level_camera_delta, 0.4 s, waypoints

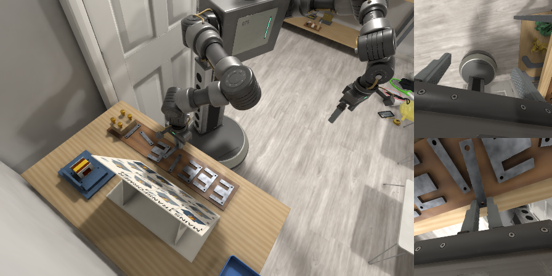R -67 850 552, 0 100 0, -75 0 66, 15. L 559 622 571, 0 100 0, -84 0 -55, 110. Base. Camera 901, 5 82 57, 100 -7 0

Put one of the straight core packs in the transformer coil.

R461444503500499500485 L500500501500500500500 B500500501
